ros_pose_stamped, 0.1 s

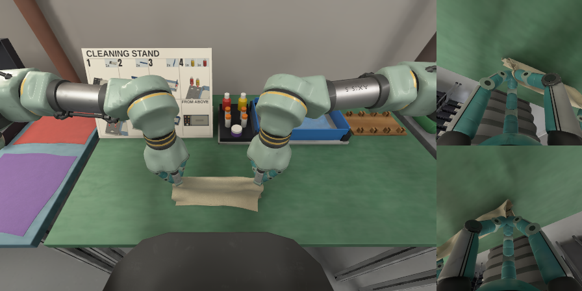R 383 -112 98, 0 -1 -100, -87 -50 0, 0, tips 0 -14 145, 6 -1 148, -4 0 147. L 378 112 98, 0 0 -100, 86 -51 0, 5, tips 0 20 144, 5 2 148, -4 5 147. Base. Head 0 48. Camera 105 0 537, 67 0 -75, 0 -100 0
right_pose: {position: {x: 0.3828, y: -0.1122, z: 0.0982}, orientation: {x: 0.865, y: -0.502, z: 0.001, w: 0.003}}
right_gripper: {position: 0.0000}
right_thumb: {thumb_x: 0.0000, thumb_y: -0.0137, thumb_z: 0.1450}
right_index: {index_x: 0.0056, index_y: -0.0009, index_z: 0.1477}
right_middle: {middle_x: -0.0044, middle_y: 0.0003, middle_z: 0.1467}
left_pose: {position: {x: 0.3784, y: 0.1120, z: 0.0980}, orientation: {x: -0.868, y: -0.497, z: 0.002, w: 0.001}}
left_gripper: {position: 0.0053}
left_thumb: {thumb_x: 0.0000, thumb_y: 0.0198, thumb_z: 0.1441}
left_index: {index_x: 0.0054, index_y: 0.0024, index_z: 0.1480}
left_middle: {middle_x: -0.0041, middle_y: 0.0049, middle_z: 0.1466}
base: {forward: 0.0000, left: 0.0000, turn_left: 0.000}
head: {pan: -0.001, tilt: 0.838}

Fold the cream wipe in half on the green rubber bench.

right_pose: {position: {x: 0.4029, y: -0.1122, z: 0.0800}, orientation: {x: 0.865, y: -0.502, z: 0.002, w: 0.002}}
right_gripper: {position: 0.0121}
right_thumb: {thumb_x: 0.0000, thumb_y: -0.0019, thumb_z: 0.1385}
right_index: {index_x: -0.0186, index_y: -0.0109, index_z: 0.1306}
right_middle: {middle_x: 0.0164, middle_y: -0.0094, middle_z: 0.1317}
left_pose: {position: {x: 0.3993, y: 0.1121, z: 0.0797}, orientation: {x: -0.868, y: -0.497, z: 0.001, w: 0.000}}
left_gripper: {position: 0.0218}
left_thumb: {thumb_x: 0.0000, thumb_y: 0.0125, thumb_z: 0.1410}
left_index: {index_x: -0.0190, index_y: 0.0110, index_z: 0.1315}
left_middle: {middle_x: 0.0187, middle_y: 0.0109, middle_z: 0.1319}
base: {forward: 0.0000, left: 0.0001, turn_left: 0.000}
head: {pan: 0.000, tilt: 0.838}
